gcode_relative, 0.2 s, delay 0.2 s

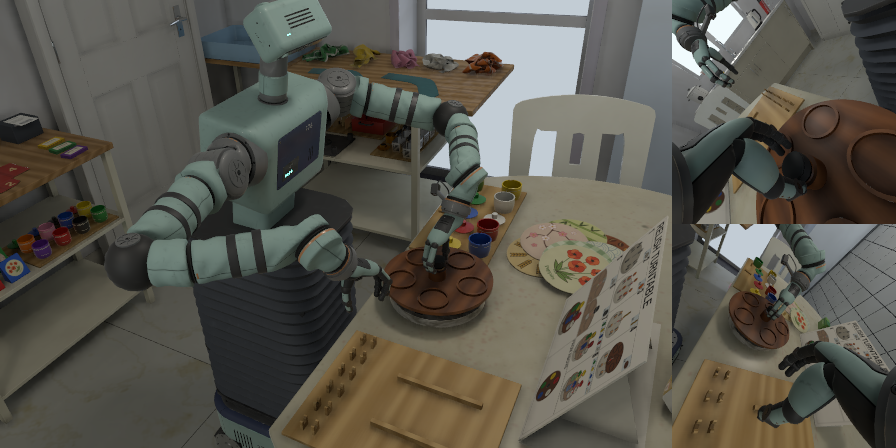R 420 -286 941, 0 0 -100, 51 86 0, 52, tips 13 7 105, 20 72 105, 5 72 105. L 464 -14 857, 1 0 -100, 17 99 0, 42, tips 10 -11 105, 20 -65 106, 5 -65 105. Base. Camera 819 -1021 1637, -44 72 -53, 87 48 -7

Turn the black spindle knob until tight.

T1 G91 G1 X0.0 Y0.0 Z0.0 A0.0 B0.0 C0.0 S51.8
T2 G91 G1 X-0.3 Y-0.3 Z-0.3 A0.1 B-0.1 C20.9 S26.7
T2 M100 (thumb) 1.0 -1.3 0.0
